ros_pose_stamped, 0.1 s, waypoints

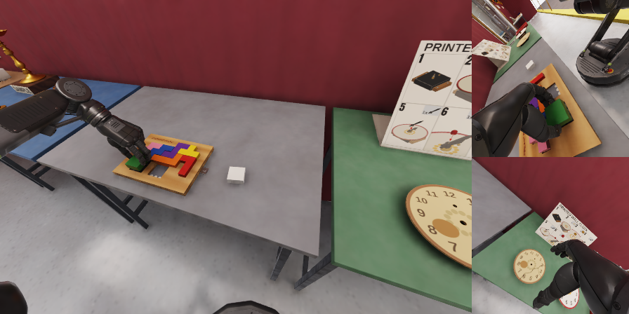R 366 -344 1094, 0 0 -100, 100 0 0, 96, tips 15 -12 123, 21 106 124, 4 106 125, -13 107 122, -28 104 102. L 468 469 807, 2 0 -100, 5 100 0, 44, tips 15 -16 124, 24 -75 126, 6 -75 126, -10 -43 56, -22 -42 50. Base. Head 17 33. Camera 203 27 1198, 63 25 -73, 29 -95 -7
right_pose: {position: {x: 0.3660, y: -0.3436, z: 1.0936}, orientation: {x: -0.706, y: -0.708, z: 0.000, w: 0.002}}
right_gripper: {position: 0.0960}
right_thumb: {thumb_x: 0.0149, thumb_y: -0.0120, thumb_z: 0.1231}
right_index: {index_x: 0.0211, index_y: 0.1056, index_z: 0.1242}
right_middle: {middle_x: 0.0039, middle_y: 0.1063, middle_z: 0.1253}
right_ring: {ring_x: -0.0126, ring_y: 0.1067, ring_z: 0.1216}
right_little: {little_x: -0.0282, little_y: 0.1044, little_z: 0.1022}
left_pose: {position: {x: 0.4680, y: 0.4691, z: 0.8071}, orientation: {x: 0.026, y: 1.000, z: 0.000, w: 0.008}}
left_gripper: {position: 0.0440}
left_thumb: {thumb_x: 0.0145, thumb_y: -0.0158, thumb_z: 0.1244}
left_index: {index_x: 0.0239, index_y: -0.0748, index_z: 0.1258}
left_middle: {middle_x: 0.0058, middle_y: -0.0748, middle_z: 0.1257}
left_ring: {ring_x: -0.0098, ring_y: -0.0434, ring_z: 0.0556}
left_little: {little_x: -0.0220, little_y: -0.0418, little_z: 0.0505}
base: {forward: 0.0000, left: 0.0000, turn_left: 0.000}
head: {pan: 0.302, tilt: 0.580}

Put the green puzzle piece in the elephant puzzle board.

right_pose: {position: {x: 0.3660, y: -0.3437, z: 1.0935}, orientation: {x: -0.707, y: -0.708, z: 0.000, w: 0.001}}
left_pose: {position: {x: 0.4683, y: 0.4683, z: 0.7979}, orientation: {x: 0.026, y: 1.000, z: 0.000, w: 0.008}}
left_gripper: {position: 0.0301}
left_thumb: {thumb_x: 0.0153, thumb_y: -0.0348, thumb_z: 0.1214}
left_index: {index_x: 0.0225, index_y: -0.0668, index_z: 0.1243}
left_middle: {middle_x: 0.0063, middle_y: -0.0645, middle_z: 0.1223}
left_ring: {ring_x: -0.0099, ring_y: -0.0436, ring_z: 0.0553}
left_little: {little_x: -0.0217, little_y: -0.0419, little_z: 0.0505}
base: {forward: 0.0001, left: -0.0004, turn_left: 0.000}
head: {pan: 0.293, tilt: 0.574}
